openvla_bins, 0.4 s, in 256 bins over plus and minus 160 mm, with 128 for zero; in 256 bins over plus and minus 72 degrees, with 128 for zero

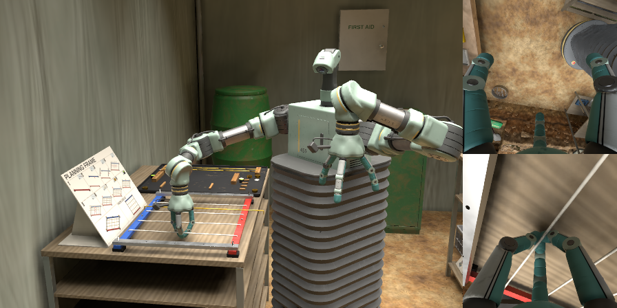R -178 289 1725, 3 99 16, 14 -16 98, 0, tips 0 -6 147, 6 4 147, -7 4 147. L 301 90 1264, 2 97 26, -56 -20 80, 142, tips 0 82 147, 71 -41 147, -71 -41 147. Base. Camera 743, -2 -97 -26

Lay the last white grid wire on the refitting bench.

128 128 128 128 128 128 0 128 127 128 129 129 129 127 129 128 128 128 128 128 128 128 255 128 128 128 128 128 128 128 128 128 128 128 128
